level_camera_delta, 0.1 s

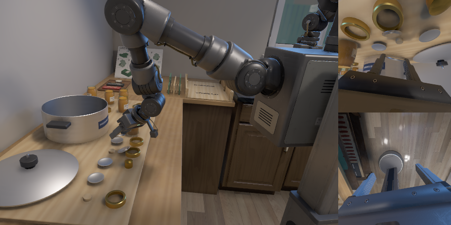R 606 173 1010, 0 100 0, 99 0 16, 110. L -170 417 781, -64 73 24, -52 -18 -83, 50. Base. Camera 508, 2 37 93, 100 -7 0

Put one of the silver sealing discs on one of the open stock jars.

R499499499500500500500 L484492495466536516490 B500500500
